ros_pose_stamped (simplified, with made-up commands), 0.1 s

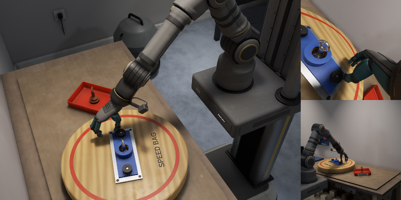R 559 53 956, 0 0 -100, 100 -8 0, 36, tips 13 18 104, 18 66 105, 3 66 105. Base. Camera 706 725 1752, -28 -65 -70, -91 42 -2
pose: {position: {x: 0.5586, y: 0.0528, z: 0.9557}, orientation: {x: 0.736, y: 0.677, z: -0.002, w: 0.001}}
gripper: {position: 0.0356}
thumb: {thumb_x: 0.0132, thumb_y: 0.0179, thumb_z: 0.1040}
index: {index_x: 0.0175, index_y: 0.0661, index_z: 0.1049}
middle: {middle_x: 0.0029, middle_y: 0.0660, middle_z: 0.1049}
base: {forward: 0.0000, left: 0.0000, turn_left: 0.000}

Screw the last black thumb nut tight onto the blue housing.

pose: {position: {x: 0.5400, y: 0.0681, z: 0.9545}, orientation: {x: 0.721, y: 0.693, z: -0.002, w: 0.001}}
gripper: {position: 0.0414}
thumb: {thumb_x: 0.0112, thumb_y: 0.0119, thumb_z: 0.1041}
index: {index_x: 0.0175, index_y: 0.0662, index_z: 0.1048}
middle: {middle_x: 0.0030, middle_y: 0.0661, middle_z: 0.1048}
base: {forward: -0.0001, left: 0.0001, turn_left: 0.000}
